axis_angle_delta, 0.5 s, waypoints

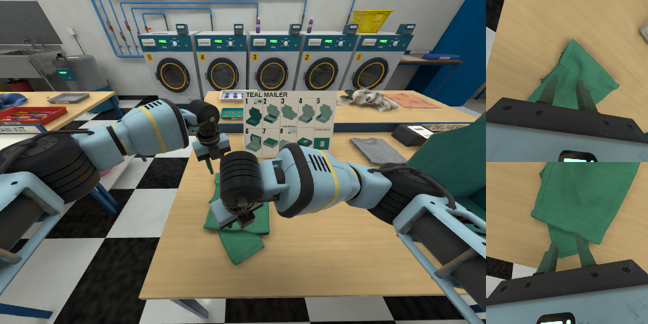R 411 17 107, 19 6 -98, 50 -86 4, 36. L 613 92 102, 0 -9 -100, 40 -91 8, 36. Base. Head 0 42. Camera 191 0 512, 74 0 -67, 0 -100 0

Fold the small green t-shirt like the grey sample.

right position: -1.8 3.3 -0.7; rotation: -0.04 0.10 -0.99 15.4
left position: -0.9 -0.6 -0.5; rotation: 0.11 -0.05 -0.99 11.7
base: 0.0 0.0 0.0
head: -0.2 -0.3
